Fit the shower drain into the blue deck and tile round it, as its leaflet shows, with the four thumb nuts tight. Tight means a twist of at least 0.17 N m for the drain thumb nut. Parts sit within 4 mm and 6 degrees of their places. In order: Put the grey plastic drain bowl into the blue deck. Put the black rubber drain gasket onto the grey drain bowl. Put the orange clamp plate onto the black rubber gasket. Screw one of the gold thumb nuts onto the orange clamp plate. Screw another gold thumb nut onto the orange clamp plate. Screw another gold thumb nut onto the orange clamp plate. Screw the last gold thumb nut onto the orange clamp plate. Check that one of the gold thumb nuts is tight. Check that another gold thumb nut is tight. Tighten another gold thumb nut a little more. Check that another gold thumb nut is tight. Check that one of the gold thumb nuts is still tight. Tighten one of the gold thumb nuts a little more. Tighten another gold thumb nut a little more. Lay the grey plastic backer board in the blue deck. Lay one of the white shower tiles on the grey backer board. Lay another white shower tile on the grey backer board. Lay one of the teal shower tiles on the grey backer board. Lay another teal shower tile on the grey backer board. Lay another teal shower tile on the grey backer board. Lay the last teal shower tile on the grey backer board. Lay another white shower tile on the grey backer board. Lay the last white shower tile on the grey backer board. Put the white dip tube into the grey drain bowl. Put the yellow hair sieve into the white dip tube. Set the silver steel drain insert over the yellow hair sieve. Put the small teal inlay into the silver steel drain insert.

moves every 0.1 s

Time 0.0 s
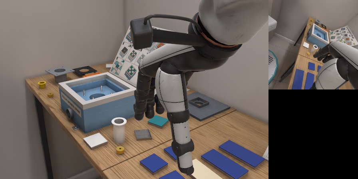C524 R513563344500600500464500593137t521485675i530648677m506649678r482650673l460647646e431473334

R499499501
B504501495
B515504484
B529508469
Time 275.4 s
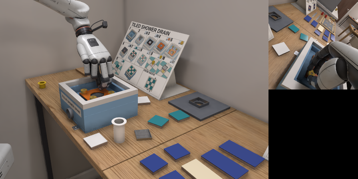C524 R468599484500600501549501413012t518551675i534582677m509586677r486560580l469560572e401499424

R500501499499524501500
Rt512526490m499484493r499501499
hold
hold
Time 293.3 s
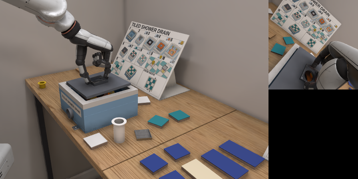C524 R466586470506600499582496557033t521529677i521602678m509564589r486561579l469559572e373486375

R499503500
R497501500
R495499500
R494499501
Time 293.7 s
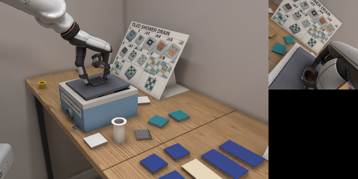C524 R466587470506600499582496557033t521529677i521602678m509564589r486561579l469559572e373486375

R496501501501500501500
R499503500501500503500
R500504499501500504500
R500505499500500504500
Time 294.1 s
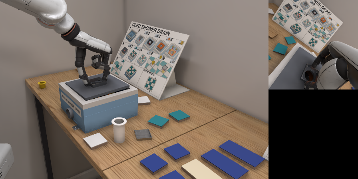C524 R465588470503600501582497557033t521530676i521603678m509564589r486561579l469559572e374486376

R501505499
R501505499
R500504499
R500503499
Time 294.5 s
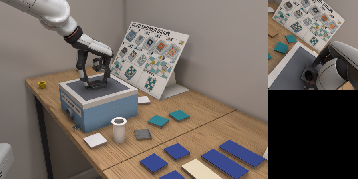C524 R465590470501600500582499557033t521530676i521603678m509564589r486561579l469559572e375485378

R500503500
R500504500
hold
hold
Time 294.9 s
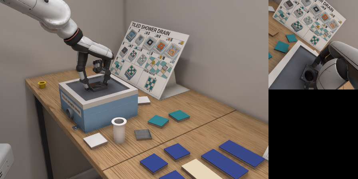C524 R466592470501600500582499557033t521530677i521603678m509564589r486561579l469559572e375485378

hold
Rt501515497i502482496
Rt501506499i501493499
Rt500499500i500501500
Rt500499500
Rt500499500i500502500
Rt500498500i500502500
Rt500496500i500506500m500499502r500499501l500499501
Rt500493500i500507500m500499507r500496504l501497504
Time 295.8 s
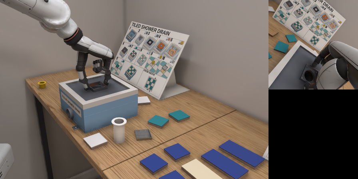C524 R466592470501600500582499557039t521526677i521607678m509564589r486561580l469559572e375485378

Rt500496500i500505500m500497511r500497509l501497508
Rm500498511r500498507l501497507
Rm500500508l501500503
Rm500501505r500500503l501500502
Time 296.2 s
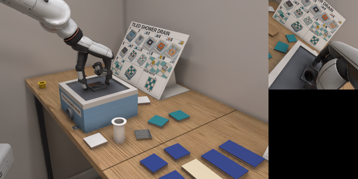C524 R466592470501600500582499557044t521522677i521612678m509561602r486558588l469555580e375485378

Rr500500503l501500502
Rm500500502
Ri500499500r500500503l500500503
Rr500500503
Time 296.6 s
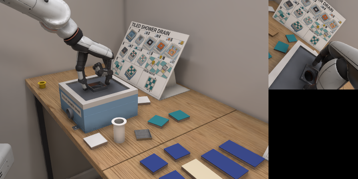C524 R466592470501600500582499557044t521522677i521611678m509562605r486557592l470555583e375485378

Rl500500502
R500499500t500499500i500501500
R502491501500501500500t500497500i500503500
R506483502500502500500
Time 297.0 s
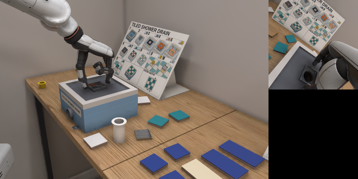C524 R466590470501600500583499556046t521520677i521613678m509562605r486558593l470555584e375485378

R521482510500504500500
R539487518500507500500
R550493524500508501500
R551497524500508500500
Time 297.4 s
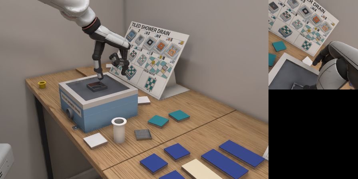C524 R483585479499600500588501548048t521519677i521614678m509562605r486558593l470555584e385485387

R551500524500510499500
R549502523500511499500
R546511522501512498500
R542523520501512498500
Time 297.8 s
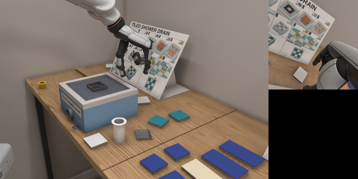C524 R503588489499600500594501533048t521519677i521614678m509562605r486558593l470555584e401490403

R529538514501511498500
R516547507500510498500
R506542503500507498500
R501529501501503498500
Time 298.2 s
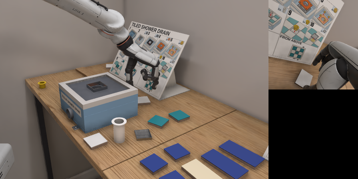C524 R510606493499600499598501521048t521519677i521614678m509562605r486558593l470555584e412498414

R498514499501501498500
R498504499
hold
hold
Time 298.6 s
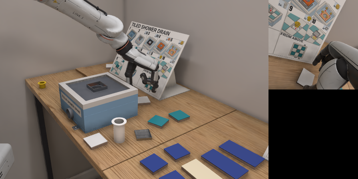C524 R510609492500600500598500521048t521519677i521614678m509562605r486558593l470555584e412498415

R498504498
R498509497500501500500
R498515497
R498517498
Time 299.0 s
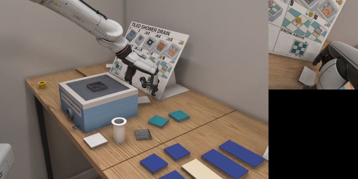C524 R510614492500600500598500520048t521519677i521614678m509562605r486558593l470555584e413499416

R498516498
R499512499
R499506499
hold
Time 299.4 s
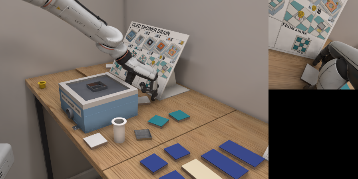C524 R509618491500600500598500520048t521519677i521614678m509562605r486558593l470555584e414500417

Rt501500500
Rt501504500i501497499
Rt501510500i501491499
Rt500513500i500488500
Rt500512500i500489500
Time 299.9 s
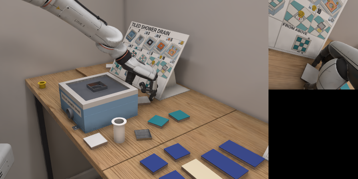C524 R509618491500600500598500520036t521527677i521605678m509562605r486558593l470555584e414500417

Rt500511500
Rt501500500i500498500
Rt501505499i501494499m500500498r500500498l501500498
Rt501509498i501489498m500499495r500500496l501501496
Rt501512498i502488498
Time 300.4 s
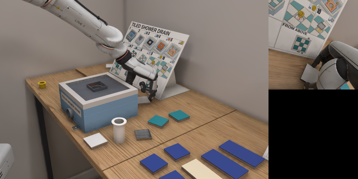C524 R509618491500600500598500520034t521527677i522603678m509562603r486558591l470556583e414500417

Rt501514498i501487498m500500495r500500496l501501496
Rm500500495r500500496l501501497
Rr500500496l501501497
Rm500500496r499501496l500501497
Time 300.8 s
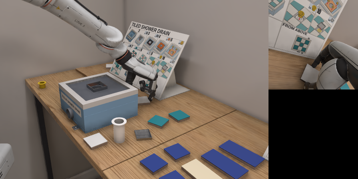C524 R509618491500600500598500520033t521528677i521602678m509561596r486558586l470557578e414500417

Rm500500496r499501496l500500497
Rm500500496r500501496l500501497
R500499499m500500496r500501496l500501497
R499490499500501500500
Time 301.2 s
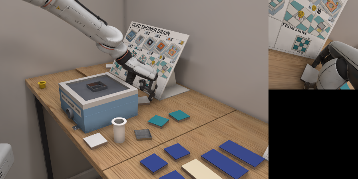C524 R509618491500600500598500520033t521528677i521602678m509561592r486559582l470558574e414500417

R499477499500504500500m500502498r499502498l500501498
R499459500501512499500
R498448500500519500500
R494446498500526500500
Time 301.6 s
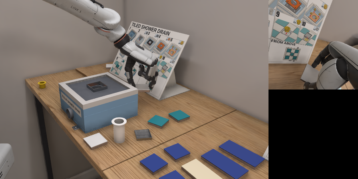C524 R509600491500600501600500498033t521528677i521602678m509563590r486560580l469559572e410498415

R489453495499529501500
R482463493499531501500
R474472490499531501500
R465481486499530501500
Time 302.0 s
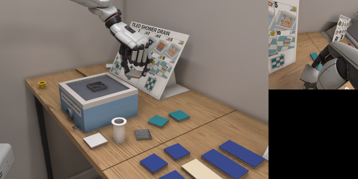C524 R500586488501600502589500454033t521528677i521602678m509563590r486560580l469559572e407497417

R458489483499529501500
R451496481499527501500
R450501481499524502500
R463506486499519502500
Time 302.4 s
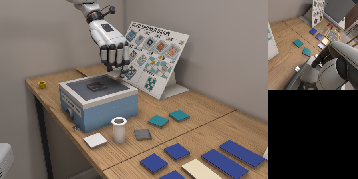C524 R483584481502600503568501427034t521528677i521602678m509563590r486560580l469559572e400494415

R479509491498514502500
R492507496498507502500
hold
hold
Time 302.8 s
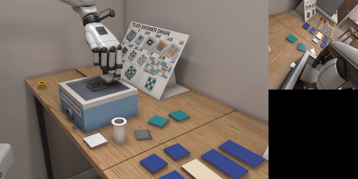C524 R478587478501600501558500419034t521528677i521602678m509563590r486560580l469559572e400495417

hold
R499500499500500501500
R500501499
R501502499500500501500
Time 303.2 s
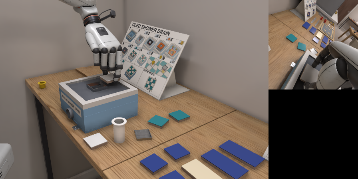C524 R478587478500600501558501419034t521528677i521602678m509563590r486560580l469559572e401495417

R502503499
R502503499500500501500
R501503499
R499503499
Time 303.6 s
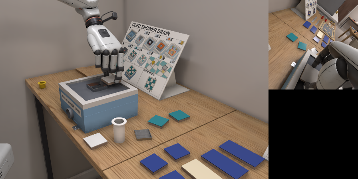C524 R479589478499600501558501419034t521528677i521602678m509563590r486560580l469559572e402496418

R498502499
hold
R499500499
R498500498
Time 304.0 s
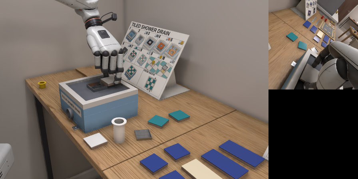C524 R478590478499600501558501419034t521528677i521602678m509563590r486560580l469559572e402496418

R498502498
R499503499
R500505500
R500505500
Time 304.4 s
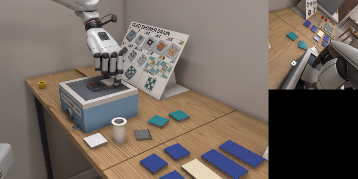C524 R478592478499600501558501419034t521528677i521602678m509563590r486560580l469559572e402496418

hold
R499499499
hold
Rt500513498m500501499r500501499
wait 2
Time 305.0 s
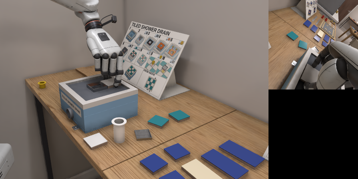C524 R478592478499600501558501419034t521528677i521602678m509564589r486561579l469559572e402496418

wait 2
Rt500506499i501494499
Rt500499500i500501500
hold
Rt500499500i500502500
Rt500498500i500502500
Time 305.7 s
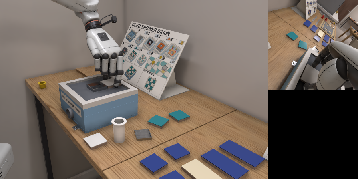C524 R478592478499600501558501419037t521526677i521603678m509564589r486561579l469559572e402496418

Rt500497500i500503500
Rt500494500i500508500m500498507r500497504l500499502
Rt500497500i500506500m500499508r500497509l501497508
Rm500499508r500498506l501498506
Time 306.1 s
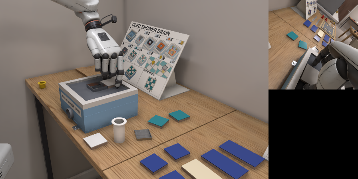C524 R478592478499600501558501419044t521521677i521611678m509563596r486558585l469557577e402496418

Rt501501500m500500508r500499504l502497505
Rm500499507r500500503l501498504
Rm499499506l501498504
Rr500500503
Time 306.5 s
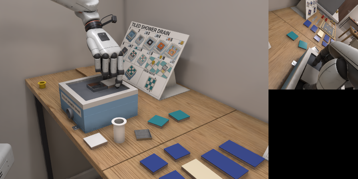C524 R478592478499600501558501419043t521522677i521611678m509562604r486557590l470554582e402496418

Rm500500502r500500503l500500502
Rr500500503l500501502
Rr500500503
hold
R499494500
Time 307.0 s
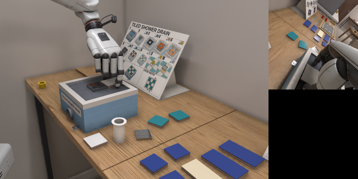C524 R478592478499600501558501419043t521522677i521611678m509562605r486557594l470555584e402496418

R499486501
R499480512
R498480530
R497486543
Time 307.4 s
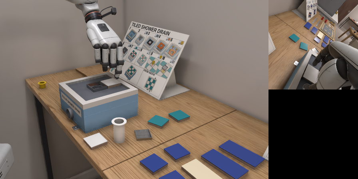C524 R477584487499600501558501418043t521522677i521611678m509562605r486557594l470555584e402498421

R497491549
R497496541
R497499528
R499500513
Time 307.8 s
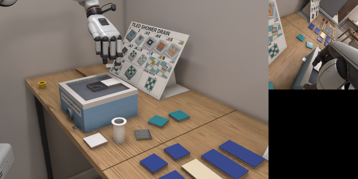C524 R476583502499600500558500418043t521522677i521611678m509562605r486557594l470555584e406507434

R500499504
hold
R499499500
hold
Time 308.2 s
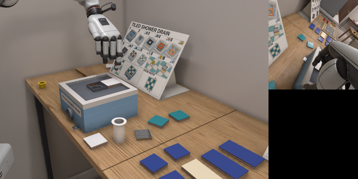C524 R476583503499600500558501419043t521522677i521611678m509562605r486557594l470555584e406507435

B504497500
B515490500
B528481500
B535476500
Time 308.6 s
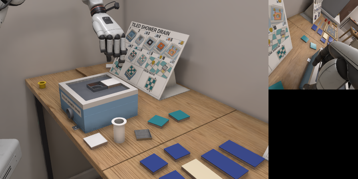C524 R481583511499600501558501419043t521522677i521611678m509562605r486557594l470555584e410507441

B534477500
B526482500
B513491500
hold
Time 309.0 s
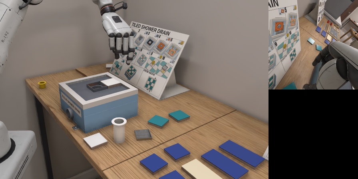C524 R487584521498600500558501418043t521522677i521611678m509562605r486557594l470555584e417507452

hold
R499499499
hold
hold
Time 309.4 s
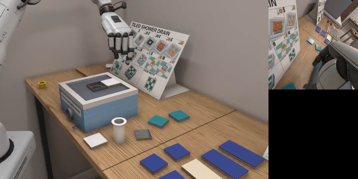C524 R487583520499600501558501419043t521522677i521611678m509562605r486557594l470555584e417507452

hold
hold
R499491500500498500500i500499500
R498485503500494500500
R492486514500484500500
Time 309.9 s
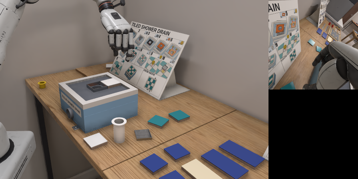C524 R486579522499600500564501423043t521522677i521610678m509562605r486557594l470555584e416507451

R487494527499475500500
R482502537499472500500
R479508542499471500500
R480509540500470500500
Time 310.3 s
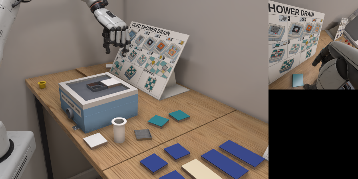C524 R480581535498600497587500451043t521522677i521610678m509562605r486557594l470555584e411506453

R482508537501470500500
R484508535501469500500
R483509536501469500500
R484509536501470500500
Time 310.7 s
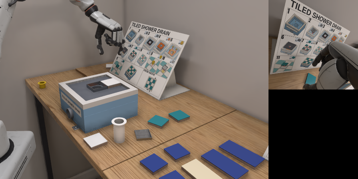C524 R471585553499600494600501500043t521522677i521610678m509562605r486557594l470555584e407505453

R485508536501470500500
R487508535501469499500
R488508533501470499500
R490507531501470500500
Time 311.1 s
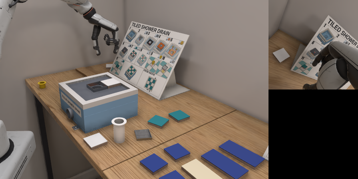C524 R465589568502600492590501544043t521522677i521610678m509562605r486557594l470555584e407507455

R493507529502470500500
R495506528502469500500
R497506527502470500500
R500505526502470499500
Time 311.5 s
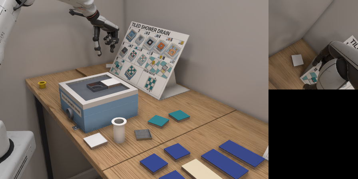C524 R463593580506600493561502579043t521522677i521610678m509562605r486557594l470555584e409509457

R502506526502470499500
R505507528502471500500
R508509530502473500500
R508513528502475500500
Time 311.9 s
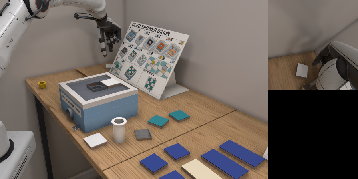C524 R465596593510599496523501597043t521522677i521610678m509562605r486557594l470555584e416519465

R507517524502477500500
R506520520502479500500
R504521512502483500500
R502519505502488501500
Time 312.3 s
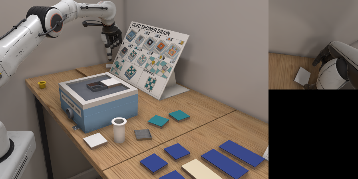C524 R466605601511599500494501600043t521522677i521610678m509562605r486557594l470555584e423537473

R501510501
R501503500501499501500
hold
hold
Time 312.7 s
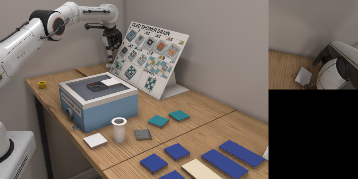C524 R467607601510600501491500600043t521522677i521610678m509562605r486557594l470555584e425540474

R498505499501500497500
R497512499501500494500
R497518499500500494500
R499520499500499496500
